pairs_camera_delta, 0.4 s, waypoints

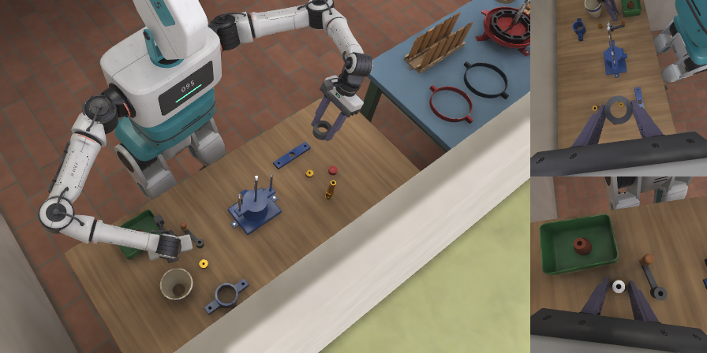R -306 239 1608, -14 17 97, 96 -23 18, 45. L 182 -149 1542, -31 63 71, -60 -71 36, 58. Base. Camera 1546, 4 -49 -87

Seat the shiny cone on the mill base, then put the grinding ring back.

R: position x=+0 y=-4 z=-8 rotation rx=+0.0 ry=+0.0 rz=+0.0 grip=-44 | L: position x=+0 y=+0 z=-1 rotation rx=+0.1 ry=-0.1 rz=+0.1 grip=-10 | base forward=+0 left=+0 turn_left=+0.0
